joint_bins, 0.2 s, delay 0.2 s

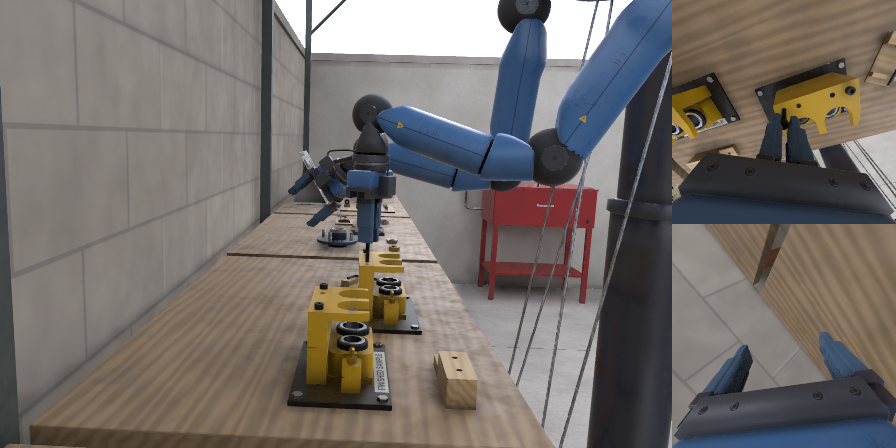R joints 28 -3 106 -7 -56 -63, 515 -469 170, 61 -44 -66, -34 62 -71, 94. L joints -32 23 86 0 -108 164, 493 -44 166, 0 0 -100, -75 -66 0, 12. Torso joints 831. Base. Camera 865 967 348, -29 -95 -15, -96 29 3

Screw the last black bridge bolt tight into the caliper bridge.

128 128 128 128 128 128 254 128 126 121 128 137 128 1 128 128 128 128
